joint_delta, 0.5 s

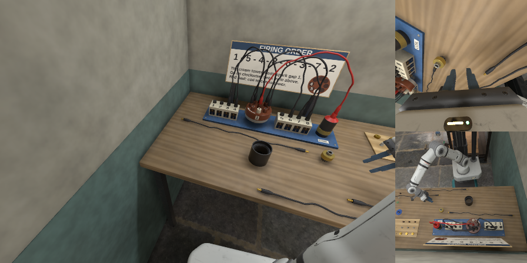R joints 48 33 86 23 76 7, 483 -349 100, 14 41 -90, -87 -38 -30, 25. Torso joints 362. Base. Camera 5 167 599, 72 15 -68, 21 -98 0

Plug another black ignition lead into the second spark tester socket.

R567556483512608600500 B500500500
